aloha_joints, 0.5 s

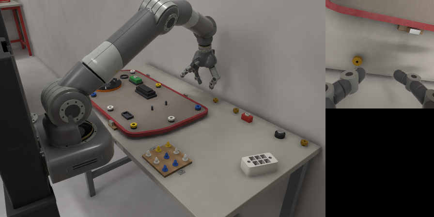R joints -2 53 30 66 -45 67 -90, 759 234 958, 15 8 -99, -24 97 4, 48, tips 0 -37 176, 30 125 157, 0 35 178, -30 125 157. Torso joints 761. Base. Camera -54 -757 1516, 43 76 -48, 86 -51 -2
[-0.031, 0.926, 0.524, 1.155, -0.786, 1.177, -1.574, 0.32, 0.000, -0.037, 0.176, 0.030, 0.125, 0.157, 0.000, 0.035, 0.178, -0.030, 0.125, 0.157, 0.761, 0.000, 0.000, 0.000]

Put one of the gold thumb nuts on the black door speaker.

[0.043, 1.010, 0.525, 1.119, -0.776, 1.100, -1.677, 0.32, 0.000, -0.037, 0.176, 0.030, 0.125, 0.157, 0.000, 0.035, 0.178, -0.030, 0.125, 0.157, 0.761, 0.000, 0.000, -0.001]
